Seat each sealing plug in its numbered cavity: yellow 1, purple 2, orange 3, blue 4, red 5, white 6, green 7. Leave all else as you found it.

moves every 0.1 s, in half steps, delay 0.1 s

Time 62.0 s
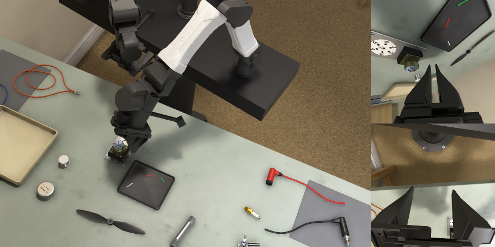C556 R489780497500600500583500444075 L492787417469589468531477408009

L548536468536528440500
L545544472538528446500
L538550481532522459500
L531550488524514472500
L520534498514506485500
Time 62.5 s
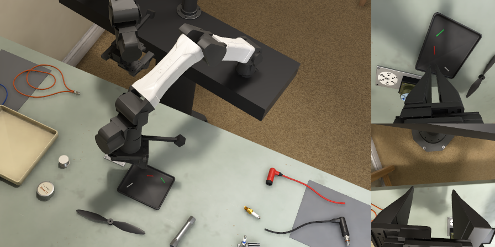C556 R489780497500600500583500444075 L500796411501600495507495400009

L510518499
hold
hold
L503512495501502498500
L502522492502504497500
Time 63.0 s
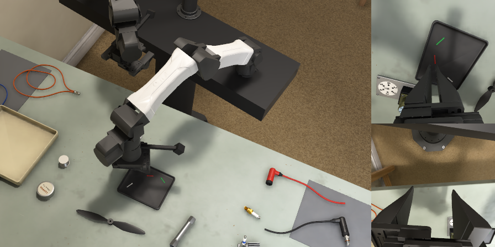C556 R489780497500600500583500444075 L501799411504600497506497400009

L502528492503504495500
L500528496505502496500
L501528498
L502526501504500498500
L503522502
